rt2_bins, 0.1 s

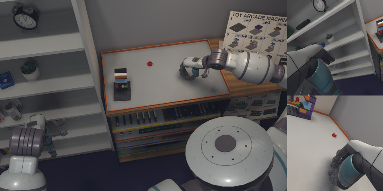R 697 -304 33, 5 1 -100, 94 34 5, 22, tips 21 36 153, 35 78 155, 9 79 154. L 561 473 274, 0 0 -100, -100 0 0, 119, tips 21 14 152, 30 -130 154, 6 -130 154. Camera 28 340 1183, 49 -26 -83, -47 -88 0

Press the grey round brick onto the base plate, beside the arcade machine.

0 128 128 128 128 128 128 240 128 128 128 128 128 128 128 128 128 128 128 128 128 128 128 0 128 128 128 128 128 128 128 128 128
